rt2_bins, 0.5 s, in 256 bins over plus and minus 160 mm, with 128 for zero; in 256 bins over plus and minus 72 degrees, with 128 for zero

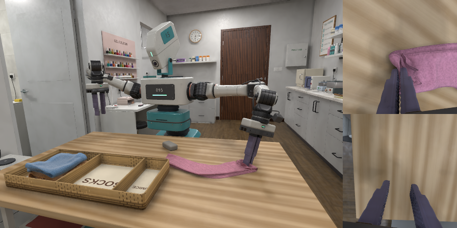R 399 -250 943, 0 0 -100, 100 5 0, 39. L 452 547 796, 21 -20 -96, 69 -66 29, 4. Base. Camera 1221 606 1137, -88 -43 -19, -44 90 -3

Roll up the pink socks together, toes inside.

0 128 128 128 128 128 128 176 139 118 157 153 153 131 245 128 128 128
